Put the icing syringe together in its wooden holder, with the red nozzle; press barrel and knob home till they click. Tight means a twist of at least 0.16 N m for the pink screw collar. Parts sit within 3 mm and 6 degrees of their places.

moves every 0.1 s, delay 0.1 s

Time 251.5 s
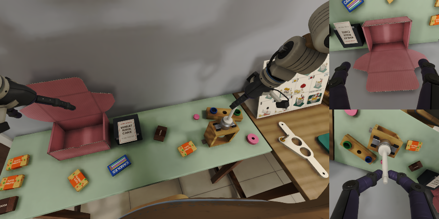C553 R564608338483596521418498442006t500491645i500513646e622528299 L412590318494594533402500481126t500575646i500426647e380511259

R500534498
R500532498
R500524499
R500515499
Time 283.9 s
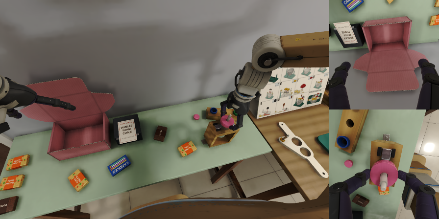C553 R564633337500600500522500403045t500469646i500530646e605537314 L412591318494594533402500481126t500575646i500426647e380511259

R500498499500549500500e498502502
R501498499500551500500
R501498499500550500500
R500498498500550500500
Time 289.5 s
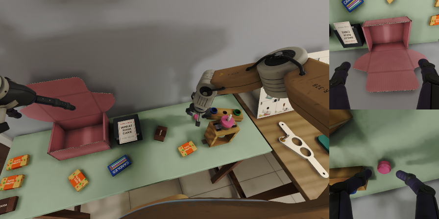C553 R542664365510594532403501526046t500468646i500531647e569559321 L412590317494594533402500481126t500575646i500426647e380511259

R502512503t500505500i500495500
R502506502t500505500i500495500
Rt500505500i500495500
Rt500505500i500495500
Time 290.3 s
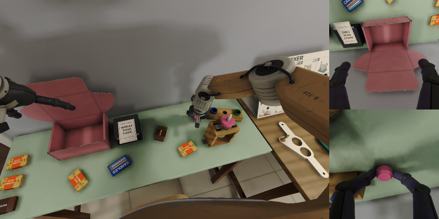C553 R542669367510594533403501526028t500478647i500523647e566564319 L412590317494594533402500481126t500575646i500426647e380511259

Rt500515494i500478491
R500497499t500516494i500478491
R500487499t500510497i500484495
R501475498500497500500t500506498i500490497
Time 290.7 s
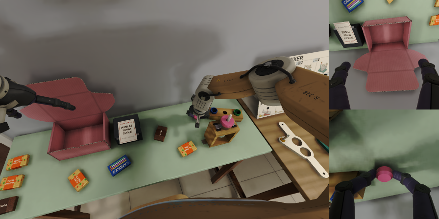C553 R542669367510594533403501526025t500479645i500521646e566564319 L412590317494594533402500481126t500575646i500426647e380511259

R504465495499491500500t500507498i500489497
R507457491498486501500t500509497i500486496e529464507
R510453487498483500500t500511497i500484495e532460504
R512454484498482500500t500512496i500482494e534463499
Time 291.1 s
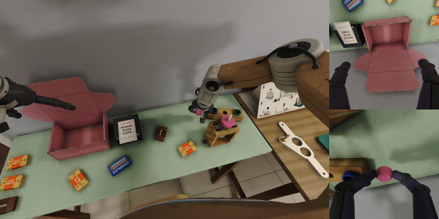C553 R544655366505594533401500514026t500479646i500521646e576552322 L412590317494594533402500481126t500575646i500426647e380511258

R514455481498482500500t500514495i500480493e537467494
R515457479498483500500t500515494i500478491e535470490
R516458478499483500500e535471486
R518459476499482500500
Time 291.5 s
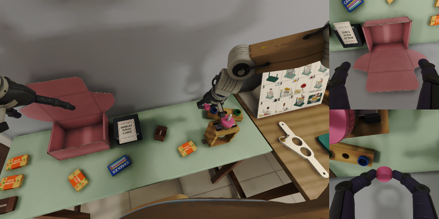C553 R549635358496595532401500487025t500479646i500521646e593536320 L412590317494594533402500481126t500575646i500426647e380511258

R519460474500482500500
R519462472500482500500
R520465470500482500500
R521470470500482500500
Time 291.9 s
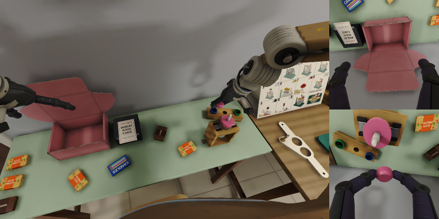C553 R556618348488594530408500462025t500479645i500521646e610527309 L412590318494594533402500481126t500575646i500426647e380511259

R518486475501485501500
R512500482501489500500
R506504490500494500500
hold
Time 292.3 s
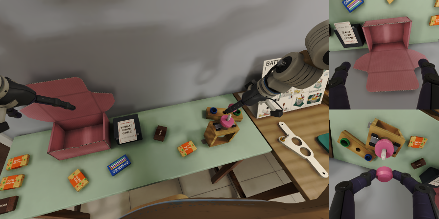C553 R563612338480594529418501442025t500479645i500521646e623528297 L412590318494594533402500481126t500575646i500426647e379511259

hold
hold
R500498498
hold
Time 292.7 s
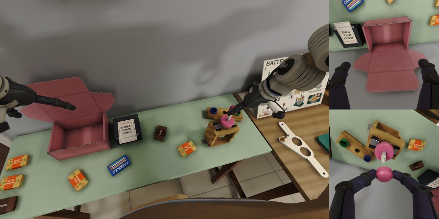C553 R564613337480594528419500441025t500479645i500521646e625529296 L412590318494594533402500481126t500575646i500426647e380511259

R500502499
R501510500499500500500
R501514500
R501512500
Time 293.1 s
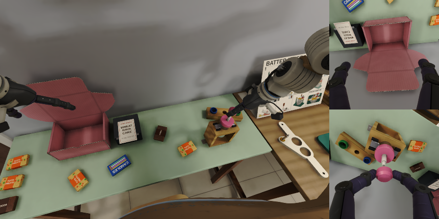C553 R564616337480594527419499441025t500479645i500521646e624530296 L412590318494594533402500481126t500575646i500426647e380511259

R500510499
R500509499
R500506498
hold
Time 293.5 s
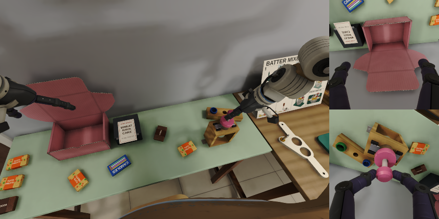C553 R565621337480594527419499441025t500479645i500521646e624532297 L412590318494594533402500481126t500575646i500426647e380511259

hold
R499498499
hold
Rt500507498i500488497
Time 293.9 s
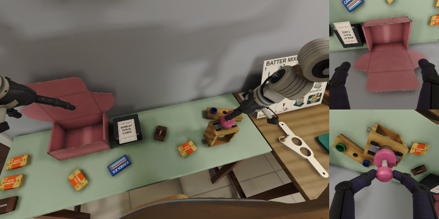C553 R565621337480594527419499441025t500479645i500521646e624532297 L412590318494594533402500481126t500575646i500426647e380511259

Rt500501500i500499500
Rt500498500i500502500
Rt500496500i500504500
hold
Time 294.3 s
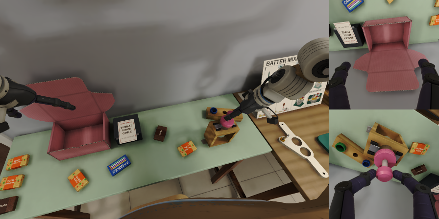C553 R565621337480594527419499441029t500477646i500523647e624532297 L412590318494594533402500481126t500575646i500426647e380511259

hold
Rt500499500
Rt500499500i500501500
R499495499t500499500
R499487499t500499500i500501500
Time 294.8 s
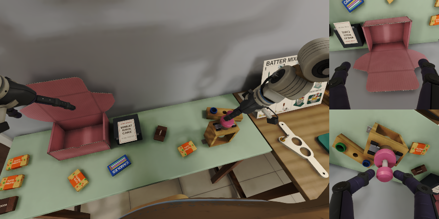C553 R565621337480594527419499441035t500474646i500526647e624532297 L412590318494594533402500481126t500575646i500426647e380511259

R499486498t500505500i500495500
Rt500505500
R500497499t500505500i500495500
Rt500505500i500495500
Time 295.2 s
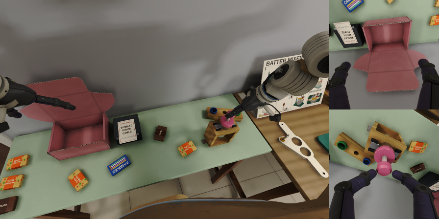C553 R564617337479594527419499441027t500478646i500522647e624531297 L412590318494594533402500481126t500575646i500426647e380511259

Rt500503499i500495498
Rt500511496i500483494
Rt500503499i500495499
Rt500509497i500487495
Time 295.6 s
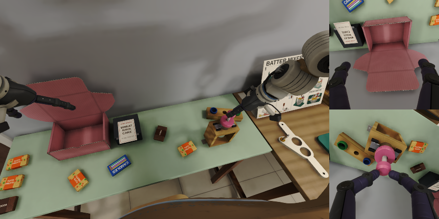C553 R564617337479594527419499441014t500485644i500515645e624531296 L412590318494594533402500481126t500575646i500426647e380511259

Rt500512495i500480491
Rt500510496i500483493
R500501499t500507498i500486495
R500505499t500506498i500489496
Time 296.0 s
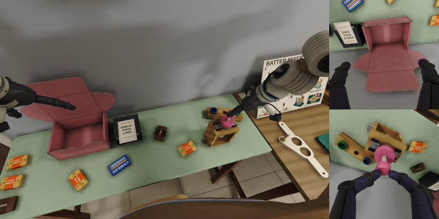C553 R564617337480594527419499441013t500486644i500515645e624531297 L412590318494594533402500481126t500575646i500426647e380511259

R500508498t500504499i500491497
R500510498t500501500i500496499
R501510499
hold
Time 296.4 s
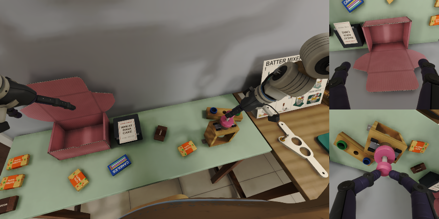C552 R564618338480594528419500441015t500486644i500517646e624532298 L412590318494594534402500481126t500575646i500426647e380511260

R501505498
R501499497
R501496498t500501500i500497499
Rt500500499i500501500
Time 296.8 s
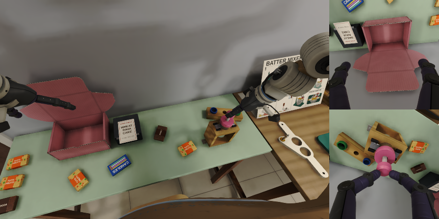C553 R564618338480594527419500441015t500485644i500517646e624532297 L412590318494594533402500481126t500575646i500426647e380511259

Rt500498500i500503500
Rt500495500i500505500
Rt500491501i500507500
Rt500491501i500506500
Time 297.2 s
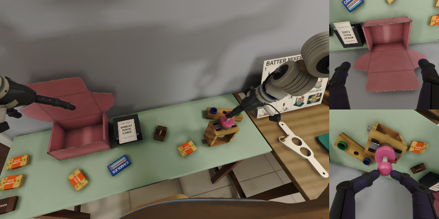C553 R564618337480594527419500441021t500482644i500520646e624532297 L412590318494594533402500481126t500575646i500426647e380511259

Rt500493502i500505501
hold
R499501498t500498501
R500507498
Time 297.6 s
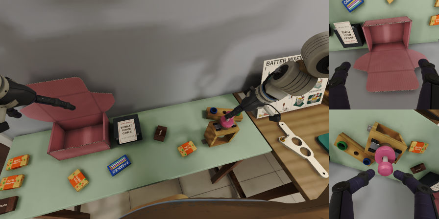C553 R564618337480594527419499441035t500474646i500526647e624532297 L412590318494594533402500481126t500575646i500426647e380511259

R500508499t500505500i500495500
hold
Rt500505500i500495500
Rt500501500i500499500
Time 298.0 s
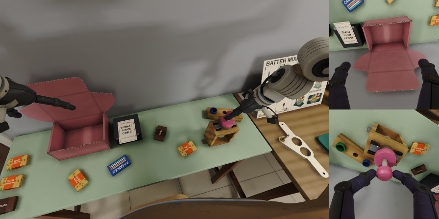C553 R564621337480594527419499441029t500478646i500523647e624533297 L412590318494594533402500481126t500575646i500426647e380511259

Rt500509497i500485495
Rt500519492i500471487
Rt500526488i500463480
Ri500465482
R499496498i500464482
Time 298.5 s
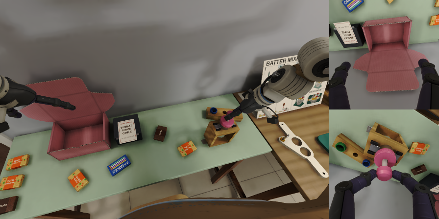C553 R564621337480594527419499441025t500479645i500521646e624533297 L412590318494594533402500481126t500575646i500426647e380511259

R499492498
R500489499
R500487499
R499490498
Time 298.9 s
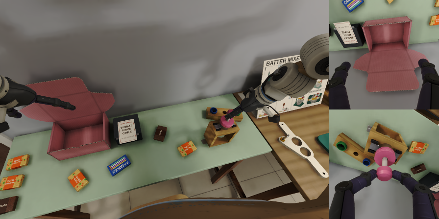C553 R564618337479594527419500441024t500480645i500521646e624532297 L412590318494594533402500481126t500575646i500426647e380511259

R499494499
hold
hold
hold
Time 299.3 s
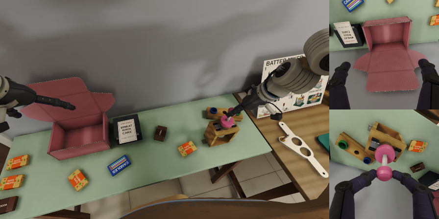C553 R564616337480594527419499441024t500480645i500521646e624531296 L412590318494594533402500481126t500575646i500426647e380511259

hold
R499498498
R498498498
hold
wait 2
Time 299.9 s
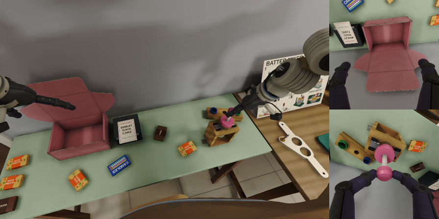C553 R564616337480594527419500441024t500480645i500521646e624531296 L412590318494594533402500481126t500575646i500426647e380511259

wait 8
R499503499
R499508499
R500510499
R500509498
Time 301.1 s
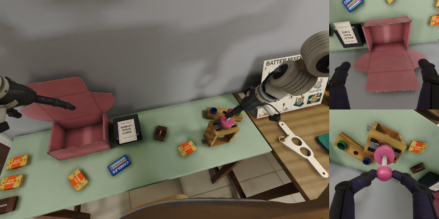C553 R564618337480594527419500441024t500480645i500521646e624532297 L412590318494594533402500481126t500575646i500426647e380511259

R500505498
hold
hold
hold
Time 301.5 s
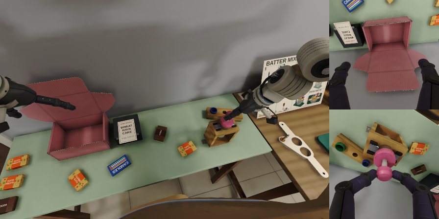C553 R564621337480594527419499441024t500480645i500521646e624533297 L412590318494594533402500481126t500575646i500426647e380511259

Rt500513495i500481493
Rt500501500i500499500
R499498499t500498500i500502500
Rt500496500i500503500
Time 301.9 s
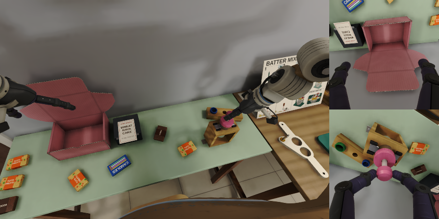C553 R564621337480594527419499441027t500478646i500522646e624533297 L412590318494594533402500481126t500575646i500426647e380511259

Rt500491500i500508500
Rt500491500i500508500
Rt500494500i500506500
hold
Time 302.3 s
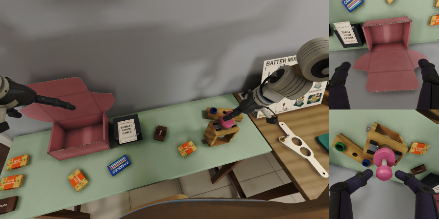C553 R564621337480594527419499441044t500469646i500530646e624533297 L412590318494594533402500481126t500575646i500426647e380511259

hold
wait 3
R502486495
R506473492
R514464493
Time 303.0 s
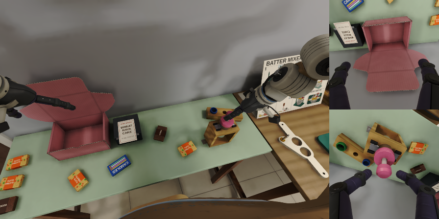C553 R565617336480594527419500441046t500468646i500531646e624532296 L412590318494594533402500481126t500575646i500426647e380511259

R522460497
R530458501
R534461505
R530467505
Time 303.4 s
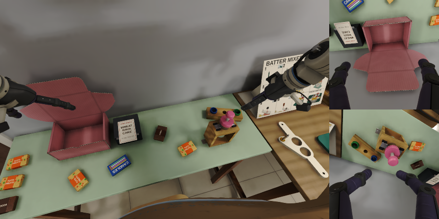C553 R576601336479594528419499441046t500468646i500531646e631531286 L412590318494594533402500481126t500575646i500426647e379511259

R522474503
R512484501
hold
hold
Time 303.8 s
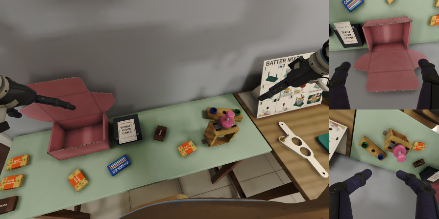C553 R584592338479594527419499441046t500468646i500531646e634532281 L412590318494594533402500481126t500575646i500426647e379511259

hold
hold
hold
hold
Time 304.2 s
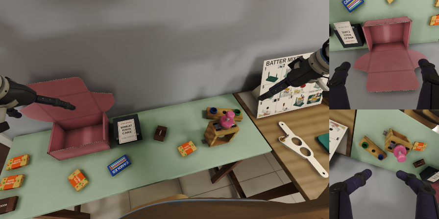C553 R584592338480594527419499441046t500468646i500531646e634532281 L412590318494594533402500481126t500575646i500426647e379511259

hold
hold
hold
hold
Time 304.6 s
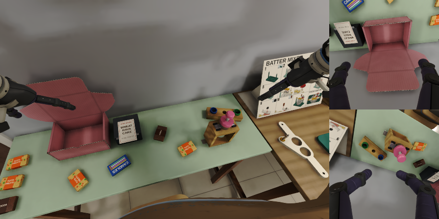C553 R584592338480594527419499441046t500468646i500531646e634532281 L412590318494594533402500481126t500575646i500426647e379511259

done
